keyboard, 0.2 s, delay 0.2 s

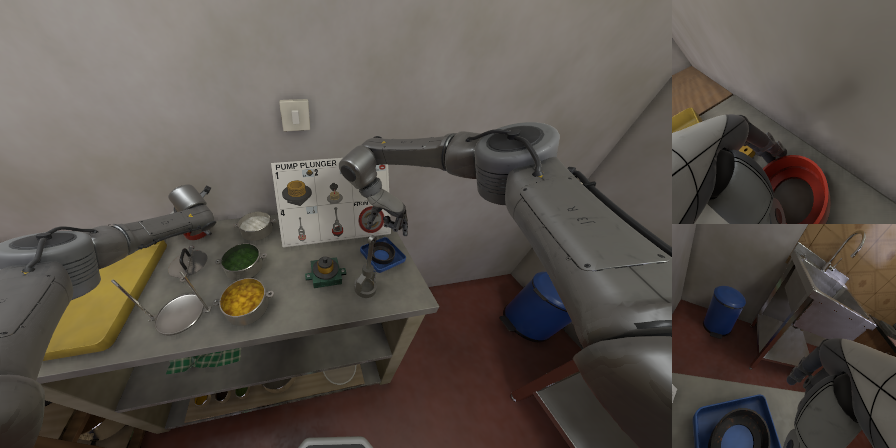R 163 471 533, 0 100 0, 95 0 -32, 68, tips 9 -7 134, 16 109 135, 7 47 80, -11 43 71. L -548 581 653, 4 97 24, 98 0 -18, 101, tips 9 8 134, 26 -109 136, 6 -111 135, -11 -43 72. Base. Camera 604, 0 65 76, 100 0 0

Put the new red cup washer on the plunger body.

R> x1 L> x10 thumb 1 -6 0 index 0 6 -1 middle 0 7 0
